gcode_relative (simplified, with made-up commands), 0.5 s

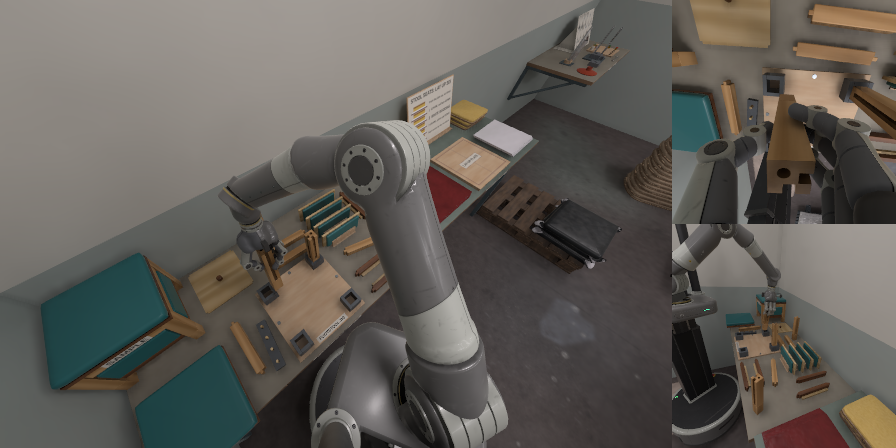R 264 509 257, -14 -6 -99, 86 -51 -9, 29, tips 0 -23 176, 30 14 175, 0 29 179, -30 14 175. Base. Head 19 55. Camera 9 180 962, 55 18 -82, 32 -95 0

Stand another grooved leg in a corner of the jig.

G91 G1 X-15.9 Y30.8 Z-22.8 A0.1 B0.5 C-0.6 S13.5
